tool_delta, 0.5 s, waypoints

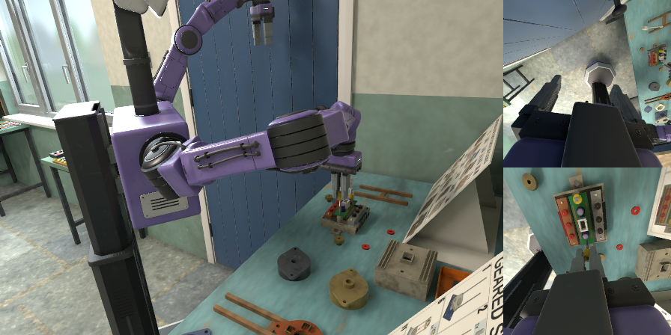R 210 433 832, 0 100 0, 82 0 -58, 13. L 39 40 1316, 0 100 0, 34 0 -94, 94. Base. Camera 543, -3 37 93, 100 8 0

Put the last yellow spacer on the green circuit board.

R500500514500500500487 L500500500 B500500500
